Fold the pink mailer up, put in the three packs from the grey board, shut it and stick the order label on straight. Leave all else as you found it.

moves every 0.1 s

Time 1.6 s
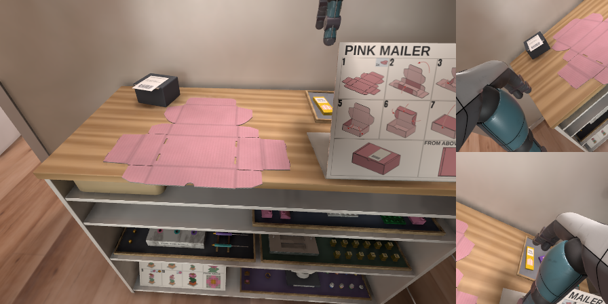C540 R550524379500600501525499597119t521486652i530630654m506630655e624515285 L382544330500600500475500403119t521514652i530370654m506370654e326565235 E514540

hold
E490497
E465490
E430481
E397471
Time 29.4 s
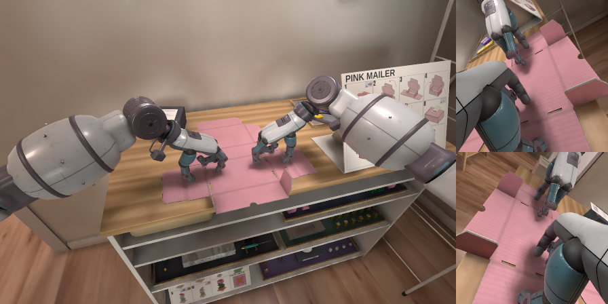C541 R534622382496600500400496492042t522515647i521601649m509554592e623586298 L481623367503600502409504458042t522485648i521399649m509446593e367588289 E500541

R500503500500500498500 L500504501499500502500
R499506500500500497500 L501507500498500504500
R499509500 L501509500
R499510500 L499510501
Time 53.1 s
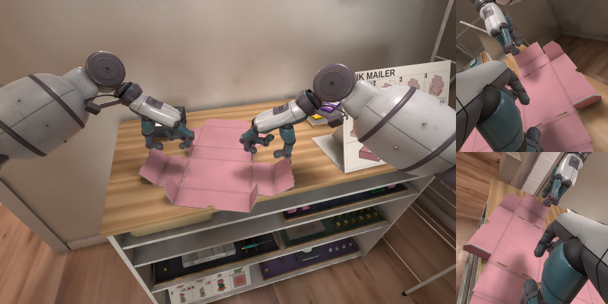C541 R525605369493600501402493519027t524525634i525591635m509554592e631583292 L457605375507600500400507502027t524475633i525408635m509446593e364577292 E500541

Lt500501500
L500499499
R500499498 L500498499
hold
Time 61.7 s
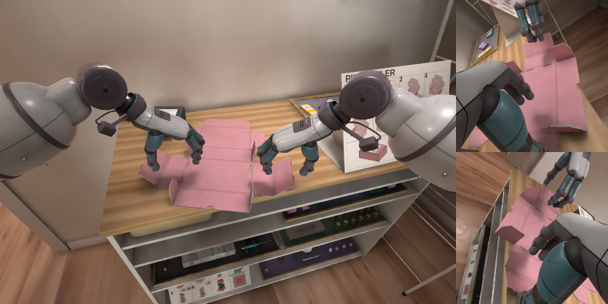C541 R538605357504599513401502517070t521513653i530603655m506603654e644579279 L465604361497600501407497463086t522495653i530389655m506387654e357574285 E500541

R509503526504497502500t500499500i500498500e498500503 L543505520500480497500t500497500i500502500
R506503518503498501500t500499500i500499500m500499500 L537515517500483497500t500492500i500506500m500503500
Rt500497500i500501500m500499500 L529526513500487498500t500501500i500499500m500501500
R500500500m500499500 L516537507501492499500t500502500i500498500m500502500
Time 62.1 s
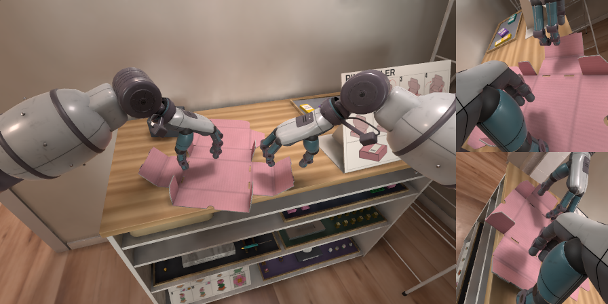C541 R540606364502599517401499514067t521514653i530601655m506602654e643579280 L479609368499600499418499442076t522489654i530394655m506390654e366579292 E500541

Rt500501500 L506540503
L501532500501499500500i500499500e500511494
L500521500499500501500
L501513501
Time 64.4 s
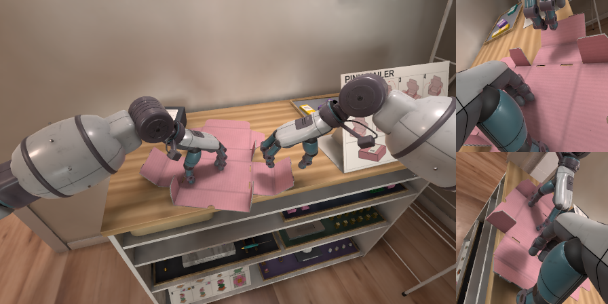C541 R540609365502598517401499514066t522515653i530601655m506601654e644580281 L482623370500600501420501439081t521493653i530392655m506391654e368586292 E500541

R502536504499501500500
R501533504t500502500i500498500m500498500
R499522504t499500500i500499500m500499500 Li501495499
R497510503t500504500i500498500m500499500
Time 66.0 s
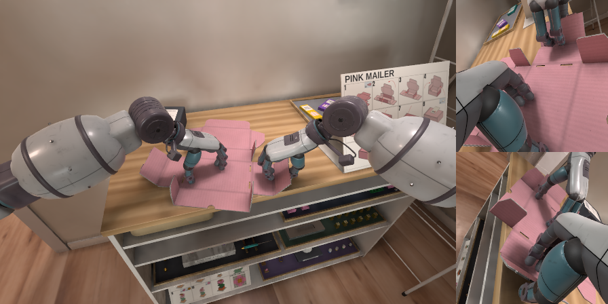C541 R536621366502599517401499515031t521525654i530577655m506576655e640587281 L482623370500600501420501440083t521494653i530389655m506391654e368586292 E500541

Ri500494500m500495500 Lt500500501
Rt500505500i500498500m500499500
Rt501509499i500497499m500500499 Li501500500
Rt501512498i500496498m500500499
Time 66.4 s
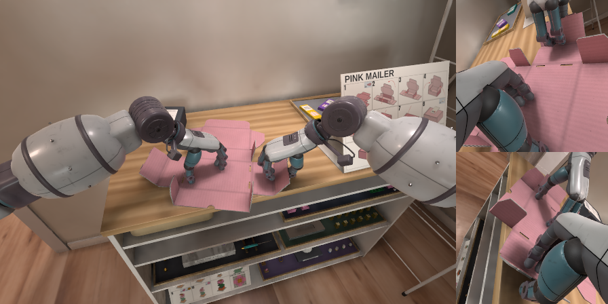C541 R535621366502599517401499515022t522530653i530571654m506573654e640587281 L482623370500600501420500440083t521494653i530390655m506391654e368586292 E500541

Rt501514497i500493497m500498498 Lt500497500i500499500m500498501
Rt501511498m500497499 Lt500493500i500502500m500501500
Rt500510498i500494498m500496499 Lt501490500i500503500m500502500
Rm500496500
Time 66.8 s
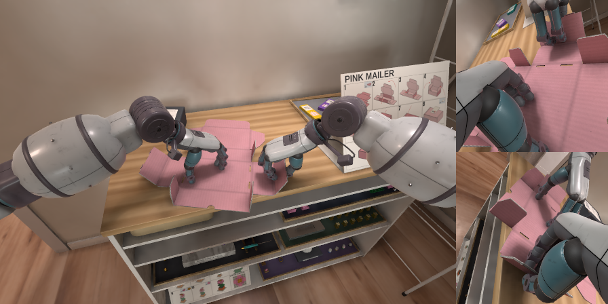C541 R535621366502599517401499515005t522542651i530565652m506570653e640587281 L482623370500600501420500440080t521492653i530390655m506392654e368586292 E500541

Rt500505499i500496500m500497500 Lt501493500
R498497503499500499500t500505499i500495499m500497500 Lt500496500
R496490503499500497500t500506499m500497500 Lt500498500m500500501
R494484504499500496500t500507499i499494499m500497500 Lt500499500i500501500
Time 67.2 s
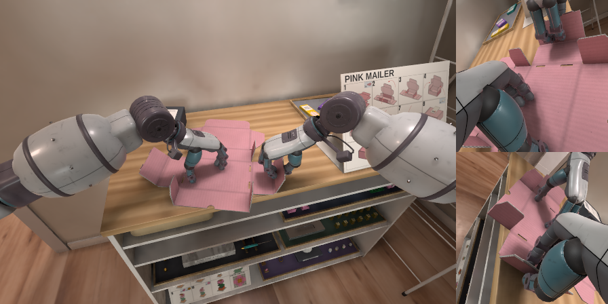C541 R535618366504599516401502515002t522543651i530564653m506566653e639586282 L482623370500600500420500440079t521491653i530391654m506393654e368586292 E500541

R493482503499501496500i499493498m500497499 Lt501500500m500499500
R491482504499501496500t500507498i499492497m500497499
R489483504500501495500t500508498i500491497m500496499e491489517 Lt500501500m500499501
R487484505499501495500e490489518
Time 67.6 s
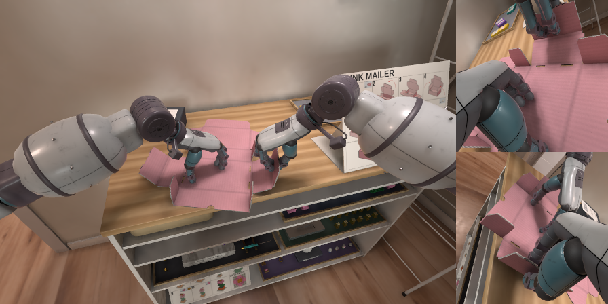C541 R531612367509598516401507516000t522544652i530563653m506564653e636583288 L482623370500600500420500440079t521491653i530390654m506392654e368586292 E500541

R486485505499501496500i500491497
R485488505499500496500t501509498i499491497 Li500500501
R483489505499500495500
R488492505t500504499i500496499m500498500 Lm500498501
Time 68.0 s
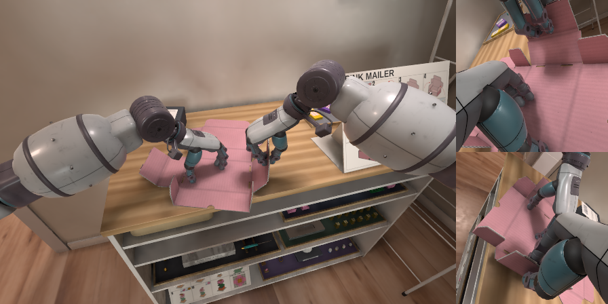C541 R525606367516598514402514516000t523544652i530562654m506564653e630580296 L482623370500600500420500440079t521491653i530391654m506393654e368586292 E500541

R495497504500500500500t500500499i501500500m500500499
R504501503t500499500i501501500m500501500
R506502502500500502500 Lt500502500
R505503501500500502500t500499500i500502499m500501500
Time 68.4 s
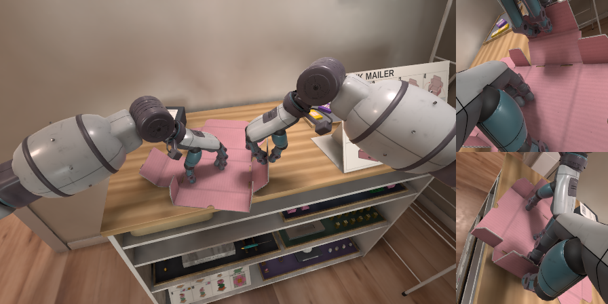C541 R525605368515598515402512516002t523541652i531563654m505565653e630580296 L482623370500600500420500440079t521491653i530391655m506393654e368586292 E500541

R504504501500500502500t500499500m500502500
R507495501500499504500t500495500i500507500m500506500
R511479501501499506500t499493500i500511501m500510501
R511470496503498507500t499495500i500507501m500507501
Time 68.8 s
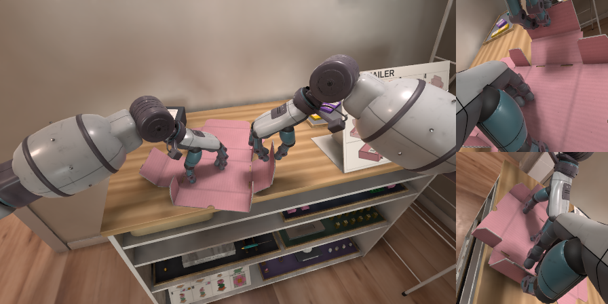C541 R529600367508598517401506516017t522535653i531572654m505573654e633579293 L482623370500600500420500440079t521491653i530391655m506393654e368586292 E500541

R505472486506498506500t499494500i499509500m500508500
R493486473510498504500t500497500i499506500m500505500
R480500462514498501500t500499500
R472515455517498498500t500502501e511509482
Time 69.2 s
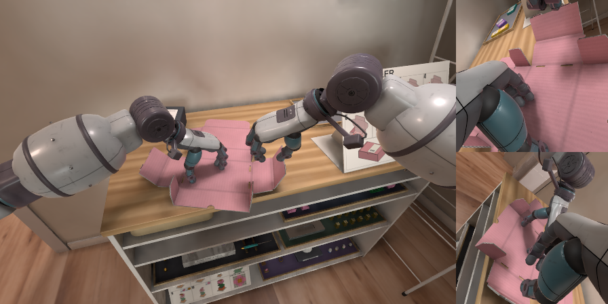C541 R524595355504595532401499513026t522532653i530579654m505579654e640579286 L482623370500600500420500440079t521491653i530391655m506393654e368586292 E500541

R470521454518498497500t500503501e506512485
R476525463516499497500
R483526475513499499500t500503500
R490529489510499499500
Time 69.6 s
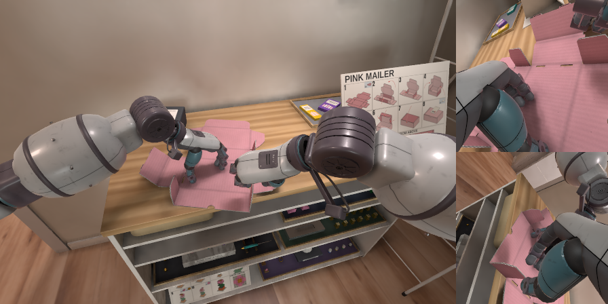C541 R516604342506585552401500512023t522535653i530579654m505579654e641585280 L482623370500600500420500440079t521491653i530391655m506392654e368586292 E500541

R496531498508499499500
R499532503507500499500
R500532505506500500500
R500524504505500500500
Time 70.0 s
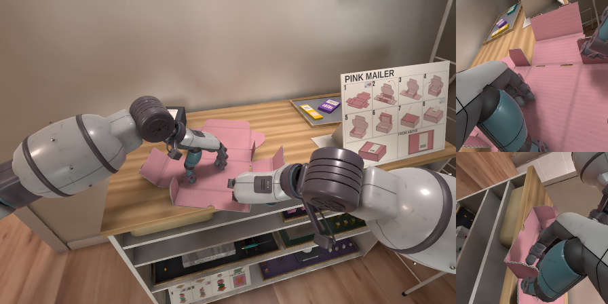C541 R515615342507580560401500511022t522536653i530579654m505579654e642592274 L482623370500600500420500440079t521491653i530391655m506392654e368586292 E500541

R501513503
hold
hold
R499502503
R498503502500499500500
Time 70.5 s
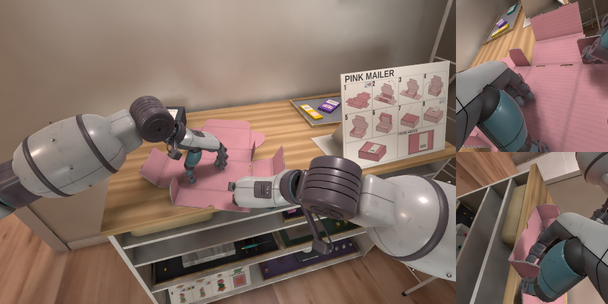C541 R515617342507579561401500511022t522536653i530579654m505579654e642594273 L482623370500600500420500440079t521491653i530391655m506392654e368586292 E500541

R497504501t500502500m500499500
Rt500505500i500496500m500496500
hold
Rt500505500m500496500
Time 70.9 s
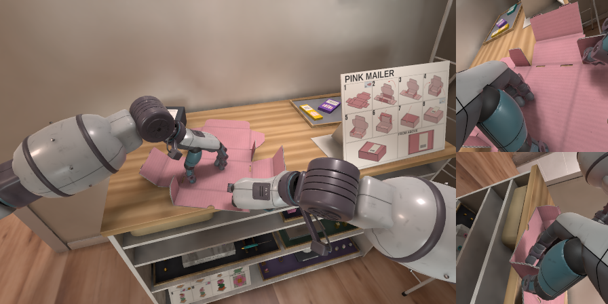C541 R514618342507579561401500511017t522539653i530577654m505577654e642594273 L482623370500600500420500440079t521491653i530391655m506392654e368586292 E500541

Rt500505500i500496500m500496500
Rm500496500
Rt499505500i500496500m500496500
Rt499505500i500496500m500496500
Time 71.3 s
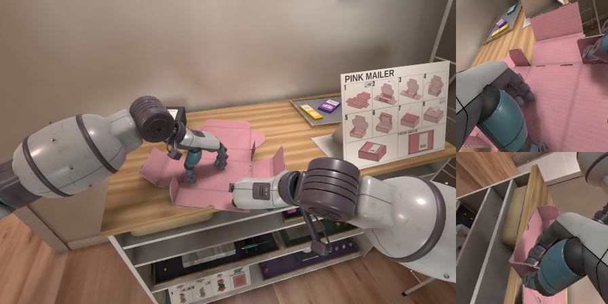C541 R514617342507579561401500511006t522545653i530572654m505571654e641594273 L482623370500600500420500440079t521491653i530391655m506392654e368586292 E500541

Rt500505500i500496500m500496500
Rt500505500i500496500m500495500
Rt500501499i501500500m501500500
Rt501505498i500498499m501500499
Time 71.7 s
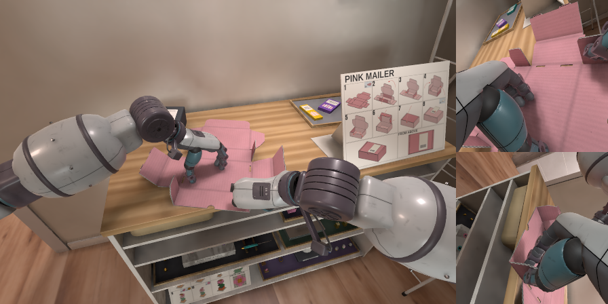C541 R514617342506579561401500510000t521548654i530569655m506568655e642594273 L482623370500600500420500440079t521491653i530391655m506392654e368586292 E500541

Rt501510496i500495498m500498498
Rt501512496i499493497
R500501503498500500500m500496498
R500498508492500501500
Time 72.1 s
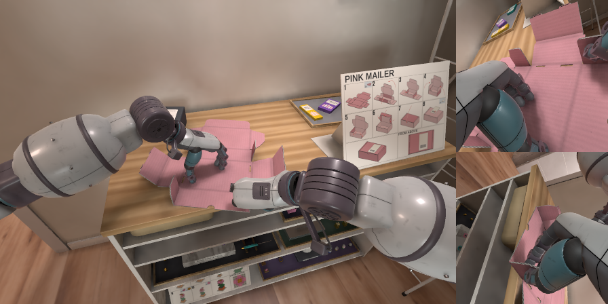C541 R514618342506579561401500511000t521550653i529569654m505568654e641594273 L482623370500600500420500440079t521491653i530391655m506392654e368586292 E500541

R500494514485500501500
R501492519481500502500
R502492521480500502500
R503494522480500502500
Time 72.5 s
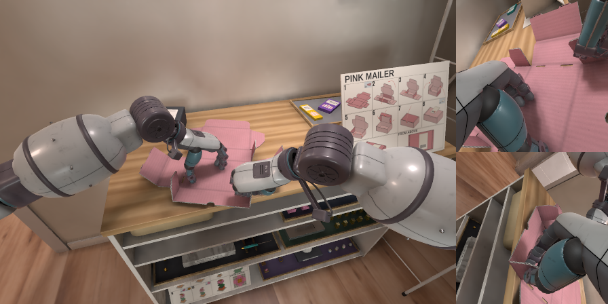C541 R515615346504591542401500510000t522550653i529568654m506568654e639589281 L482623370500600500420500440079t521491653i529390655m505392654e368586292 E500541

R503495525480500502500
R503498527480500502500e486491523
R503502529481500502500
R503506529483500502500
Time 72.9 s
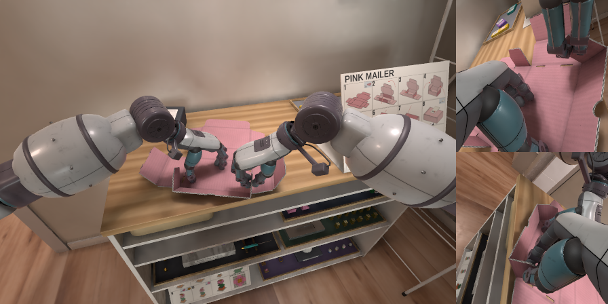C541 R515613352502598519400500510000t523550653i529568654m506568654e633586289 L482623370500600501420500440079t521491653i529390655m505392654e368586292 E500541

R503510528486501501500
R503517524489501501500t498510497
R501522519493500500500t498507498i500496499m500497499
R501519513496500500500t500503500i500499500m500499500
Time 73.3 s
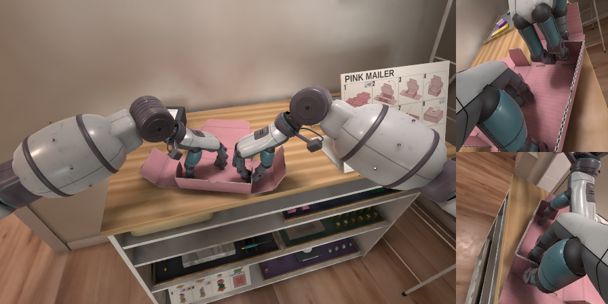C541 R516617361500600501401500510000t522549653i529568654m506568654e628588294 L482623370500600500420500440079t521491653i529390655m505392654e368586292 E500541

Rt501500500i500501500m500501500
Rt502500500
Rt501500499i500501500m500501500
Rt500499499i500501500m500501500
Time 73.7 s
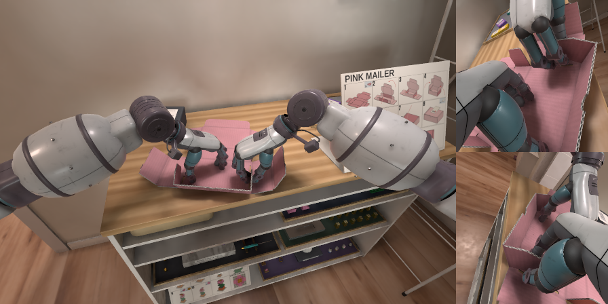C541 R516619362500600499400500510001t523548653i529570654m506570654e627588294 L482623370500600500420500440079t521491653i530390655m505392654e368586292 E500541

Rt500497500i500503500m500504500
Rt499491500i500508500m500507500
Rt499489500i500511500m500509500
Rt499491500i500508500
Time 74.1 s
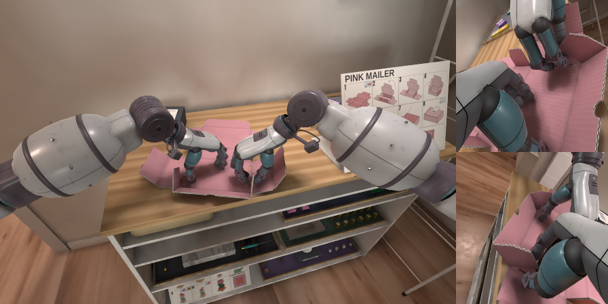C541 R516619362500600500401500510015t523541653i529577654m506576654e627588294 L482623370500600500420500440079t521491653i530390655m505392654e368586292 E500541

Ri500503501
hold
R500501506t499499500
R503492522501500500500
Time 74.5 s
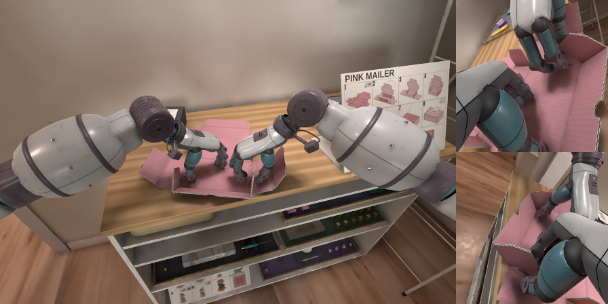C541 R516619362500600500401500510023t522536653i529580655m506580654e627588294 L482623370500600500420500440079t521491653i530390655m505392654e368586292 E500541

R505484540503500500500
R506484548
R505493544502500499500e484490518
R505501539e486492515
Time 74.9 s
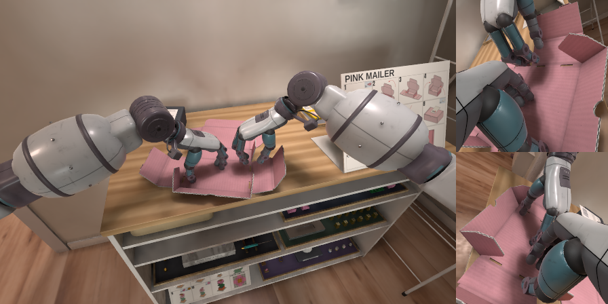C541 R518614378500600503401500510023t521536653i529580655m506580654e621585301 L482623370500600500420500440079t521491653i530390655m506392654e368586292 E500541

R504506534
R503509531501500500500
R503509529502500500500
R502507520
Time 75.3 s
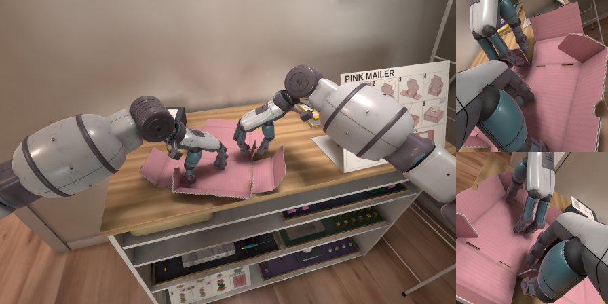C541 R520616390500600504401500510023t521536653i529580655m506580654e615584306 L482623370500600500420500440079t521491653i530390655m506392654e368586292 E500541

hold
R500502503
hold
hold
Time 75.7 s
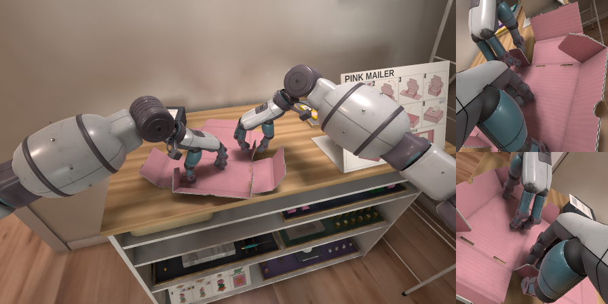C541 R520616392501600505401500510023t521536653i529580655m506580654e614584306 L482623370500600500420500440079t521491653i530390655m506392654e368586292 E500541

hold
hold
R500503502
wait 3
R501501503
R502500505t500501500i500498500m500499500
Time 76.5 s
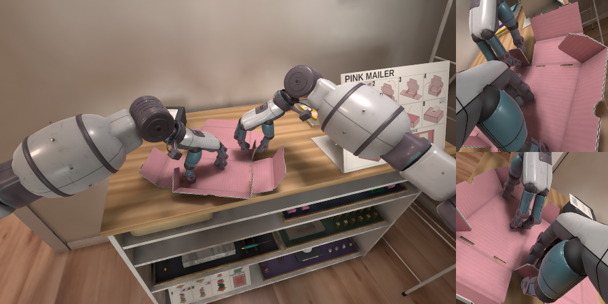C541 R520616392501600505401500510023t521536653i529580655m506580654e614584306 L482623370500600500420500440079t521491653i530390655m506392654e368586292 E500541

Rt500504500i500495500m500496500
Ri500494500
Ri500494500m500496501
Rt500503501i500494500m500496501
